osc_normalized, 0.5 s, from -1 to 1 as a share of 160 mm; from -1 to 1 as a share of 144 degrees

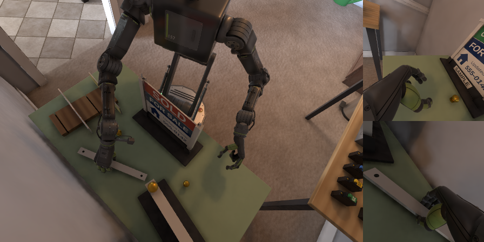R 662 -97 29, 2 0 -100, 99 11 1, 27, tips 15 25 124, 21 67 126, 4 66 125, -12 65 121, -27 62 109. L 457 393 116, 67 -47 -57, -48 -86 14, 47, tips 15 -16 124, 24 -78 126, 6 -78 125, -10 -40 66, -21 -39 59. Base. Camera 756 210 961, -43 -8 -90, -38 92 10

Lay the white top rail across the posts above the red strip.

[-0.317, 0.214, 0.471, 0.000, -0.001, 0.003, 0.75, 0.004, 0.014, -0.006, -0.001, -0.006, -0.007, -0.001, 0.007, 0.007, 0.000, 0.000, 0.000, 0.000, 0.000, 0.000, 0.000, 0.000, 0.000, 0.000, 0.000, 0.000, 0.03, 0.000, 0.000, 0.000, 0.000, 0.000, 0.000, 0.000, 0.000, 0.000, 0.000, 0.000, 0.000, 0.000, 0.000, 0.000, 0.000, 0.000, 0.000]
